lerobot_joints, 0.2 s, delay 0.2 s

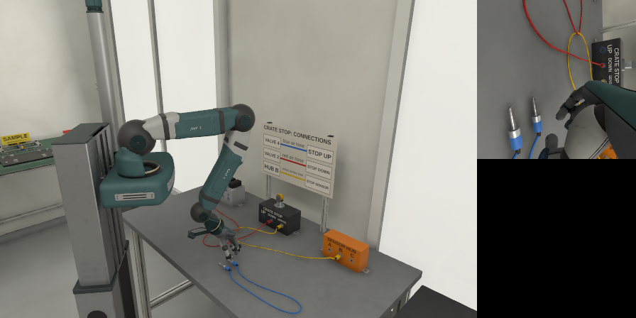R joints -14 78 133 -69 -58, 361 55 857, 35 -44 -83, 51 83 -22, 14, tips 17 26 106, 18 67 108, 7 43 74. Torso joints 868. Base. Camera 276 -1020 1625, 9 94 -33, 100 -10 -1
{"j1.pos": -14.3, "j2.pos": 78.3, "j3.pos": 133.1, "j4.pos": -68.9, "j5.pos": -58.2, "grip.pos": 15, "thumb_x.pos": 16.8, "thumb_y.pos": 26.1, "thumb_z.pos": 106.5, "index_x.pos": 17.6, "index_y.pos": 67.5, "index_z.pos": 107.8, "middle_x.pos": 6.7, "middle_y.pos": 43.2, "middle_z.pos": 73.6, "t1.pos": 868.5, "forward.pos": 0.0, "left.pos": 0.0, "turn_left.pos": 0.0}

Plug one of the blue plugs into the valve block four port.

{"j1.pos": -13.4, "j2.pos": 83.9, "j3.pos": 127.6, "j4.pos": -68.6, "j5.pos": -58.5, "grip.pos": 15, "thumb_x.pos": 16.8, "thumb_y.pos": 26.1, "thumb_z.pos": 106.5, "index_x.pos": 17.7, "index_y.pos": 67.4, "index_z.pos": 107.9, "middle_x.pos": 6.7, "middle_y.pos": 43.8, "middle_z.pos": 73.0, "t1.pos": 868.6, "forward.pos": 0.0, "left.pos": 0.0, "turn_left.pos": 0.0}
